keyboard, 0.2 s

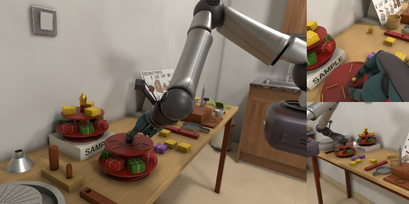R -54 276 631, -63 77 12, 20 0 98, 8, tips 16 30 125, 16 61 126, 7 45 62, -10 43 56, -22 42 51. Base. Camera 395, 2 25 97, 100 -7 0

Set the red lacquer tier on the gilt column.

> x8
